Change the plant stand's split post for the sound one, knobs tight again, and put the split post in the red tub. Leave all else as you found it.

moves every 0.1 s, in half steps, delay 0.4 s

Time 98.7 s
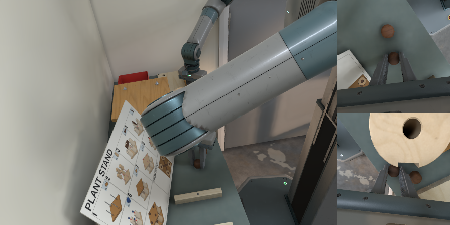C539 R510692509500600500417500555046e555584569 L504692408500600500590500456046e493576339

R502450498 L502466498
R502418500 L504450498
R493388495 L499446506503500506500
R480370488500502500500 L495448523508500515500
R456366473500502500494 L488456548516500532500
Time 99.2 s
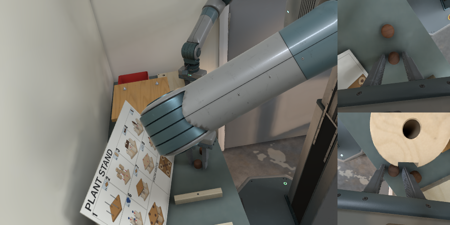C539 R510690509500600500417500555046e555583570 L504690408500600500590499456046e493574339

R431370462500504500500 L477456577526500551500
R411382450 L470454604534500568500
R403394443500504500500 L465448625540500582500e526586547
R398404442502504500500 L462440638545500589500e536604568
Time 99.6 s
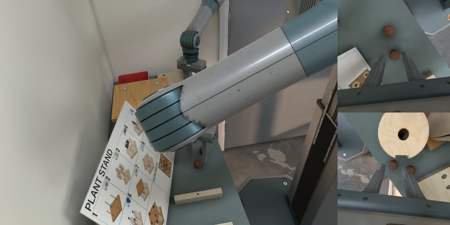C539 R508673508500600500417500556045e554575573 L504683410496600502590504456046e492571338

R392410440502506500500 L463434645548500595500e545614587
R388412439e393482434 L466430649550500599500e555616602
R381412436500506500500 L470428649552500600500e562612617
R379412434 L475424644552500600500e576610614
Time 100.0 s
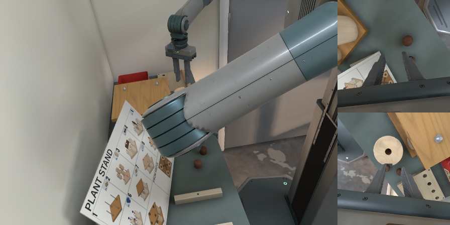C539 R494655501500600500418500557040e542573568 L499676426461590519581543460046e495582344

R385418435500504500500 L483430627547500591500e587608590
R398426442500504500500 L490440604537500576500e589598566
R424442455 L495456573527500557500e574574543
R450458470500502502500 L498470547517502538500e552550528
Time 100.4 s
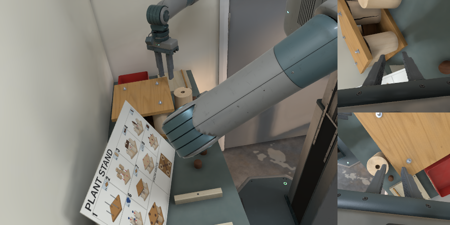C539 R475641492500600500420500560040e525570557 L492665450422550538545586478046e504600361

R474476483 L501484524509502521500
hold
L502498502500500504500
R502498498
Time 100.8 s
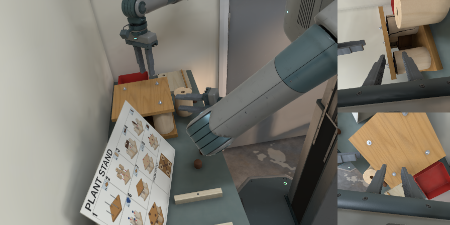C539 R459630483501600500421501561040e514566547 L490656466410507544507600498046e517614370

hold
hold
L496498500
L487498506e502502496
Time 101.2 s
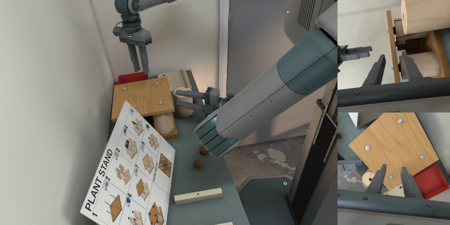C539 R457628482500600500421500562040e513565545 L490655469410500544500600500046e518615371

L468496516e505506495
L447498525e502500502
L428498535e492490515
L414498541e483480528
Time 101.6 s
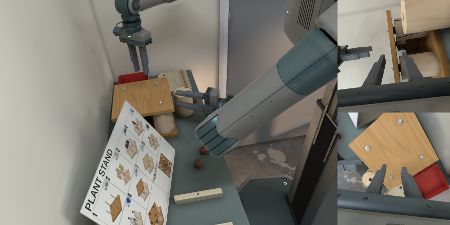C539 R457628482500600500421500562040e513566546 L489655469410500544500600500046e518615371

L411498543e480476537
L412496543e480474539
L426498535
L445496525
